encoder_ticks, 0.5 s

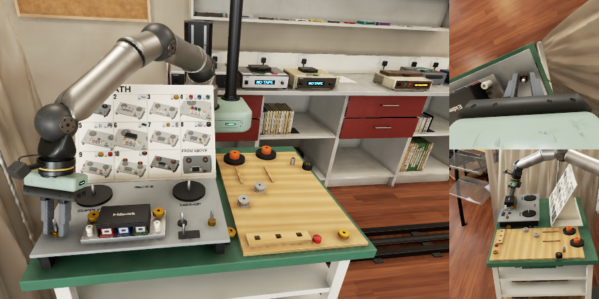R joints 23 64 -14 53 22 47 -22, 715 -361 65, 30 -9 -95, -31 -95 -1, 24. Torso joints 577. Base. Camera 1234 -108 509, -88 17 -45, 16 99 5
2313,2780,1889,2647,2294,2587,1800,24,577,0,0,2048

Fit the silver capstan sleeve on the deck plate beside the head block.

2310,2749,1887,2664,2289,2601,1802,28,577,0,0,2048
